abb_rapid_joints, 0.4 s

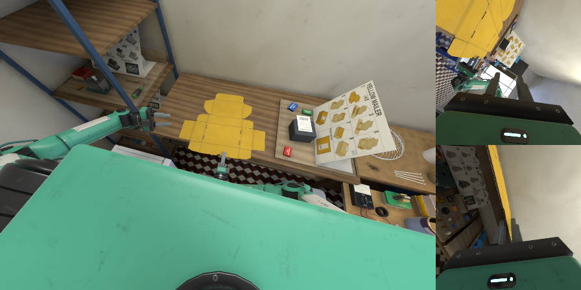R joints 31 2 -111 65 -58 -90 35, 471 76 3, 100 9 2, -2 -2 100, 12. L joints 5 65 -32 85 160 -62 -2, 500 382 192, 31 -94 -13, 41 1 91, 37. Torso joints 805. Base. Head 15 61. Camera 117 20 777, 46 12 -88, 26 -97 0
T_ROB_R: MoveAbsJ [30.9,1.7,-111.2,64.9,-57.9,-89.6,34.9], vmax, fine, tool0;
T_ROB_R: g_MoveTo 12.3;
T_ROB_L: MoveAbsJ [5.4,65.3,-32.0,85.0,160.2,-61.9,-2.1], vmax, fine, tool0;
T_ROB_L: g_MoveTo 37.2;
Set_torso [804.7];
Set_base [0.0,0.0,0.0];
Set_head [14.9,61.2];

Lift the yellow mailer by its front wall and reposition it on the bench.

T_ROB_R: MoveAbsJ [31.0,1.8,-111.1,65.4,-57.8,-89.6,34.7], vmax, fine, tool0;
T_ROB_R: g_MoveTo 0.0;
T_ROB_L: MoveAbsJ [5.5,65.2,-32.0,84.9,160.1,-62.0,-2.1], vmax, fine, tool0;
